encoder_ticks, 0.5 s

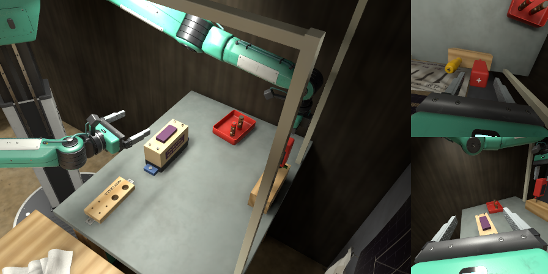R joints 36 -1 -81 75 -58 38 -92, 336 319 246, -39 91 -11, 92 39 0, 110. L joints 38 52 -13 45 48 -89 5, 564 747 231, -1 0 -100, -53 85 0, 70. Torso joints 930. Camera 1068 178 903, -63 34 -70, 43 90 6
2452,2037,1129,2902,1391,2486,1005,110,2482,2636,1899,2555,2590,1037,2099,70,930

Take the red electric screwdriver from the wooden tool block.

2452,2036,1129,2902,1390,2485,1005,110,2498,2591,1888,2441,2570,1126,2052,70,930
